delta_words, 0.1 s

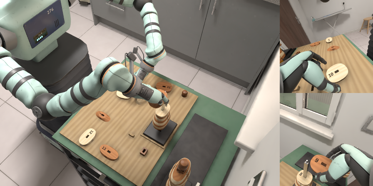R 53 662 442, 25 89 38, 83 0 -55, 29, tips 13 11 104, 13 67 105, 6 38 53. L -50 916 679, -43 89 12, 27 0 96, 45, tips 13 0 104, 12 -78 106, 5 -37 62. Base. Camera 983, 0 82 57, 100 1 0

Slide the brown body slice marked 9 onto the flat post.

R right 3 down 1 away 4 close 15t501517497i502483497m500500500 L left 3 down 5 near 1 close 1t500500500i500500500m500500499 B500500500
